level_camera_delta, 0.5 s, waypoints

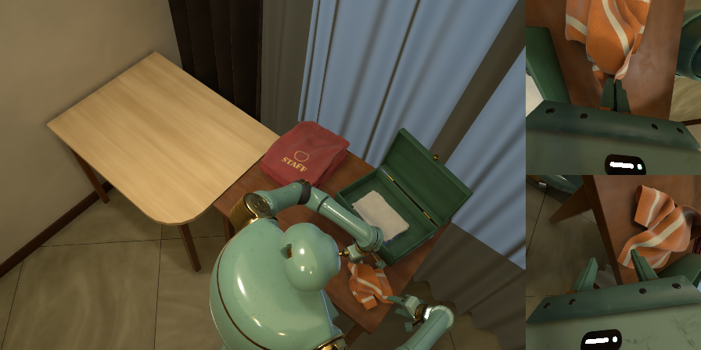R 528 1615 446, -48 77 43, -56 -64 52, 60. L 379 1519 589, -1 100 0, -93 -1 -37, 2. Base. Camera 1615, 1 84 54, 100 -2 0

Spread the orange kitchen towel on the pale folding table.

R496503504500500500500 L500500500500500500498 B500500500
